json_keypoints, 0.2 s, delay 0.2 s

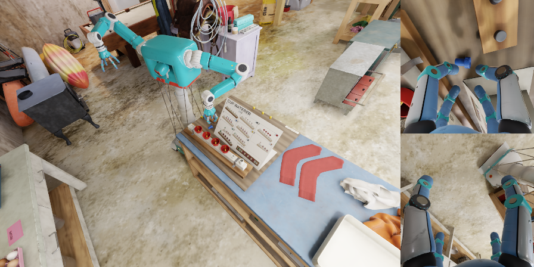R 309 -374 1236, 1 1 -100, 1 100 1, 126, tips 0 -73 123, 72 0 123, 0 72 123, -72 0 123. L 200 475 919, 5 3 -100, -97 -24 -6, 40, tips 0 27 123, 27 0 123, 0 -27 123, -27 0 123. Base. Camera 879 1008 1849, -45 -44 -78, -57 81 -14
{"right": {"points": [307.9, -375.9, 1356.3, 308.3, -447.4, 1235.4, 310.4, -301.3, 1237.3], "thumb": [0.0, -72.6, 123.2], "index": [72.4, 0.0, 123.3], "middle": [0.0, 72.4, 123.3], "ring": [-72.5, 0.0, 123.2]}, "left": {"points": [193.5, 471.6, 1038.6, 170.9, 468.1, 917.1, 228.8, 482.6, 920.6], "thumb": [0.0, 26.6, 123.3], "index": [26.8, 0.0, 123.0], "middle": [0.0, -26.6, 122.9], "ring": [-26.5, 0.0, 123.1]}, "base": [0.0, 0.0, 0.000]}

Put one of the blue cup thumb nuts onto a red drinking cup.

{"right": {"points": [308.0, -375.9, 1356.5, 308.5, -447.4, 1235.6, 310.5, -301.3, 1237.5], "thumb": [0.0, -72.5, 123.2], "index": [72.3, 0.0, 123.3], "middle": [0.0, 72.3, 123.3], "ring": [-72.3, 0.0, 123.3]}, "left": {"points": [195.2, 479.3, 1032.7, 172.2, 468.3, 911.6, 230.4, 485.5, 914.2], "thumb": [0.0, 27.0, 123.3]}}
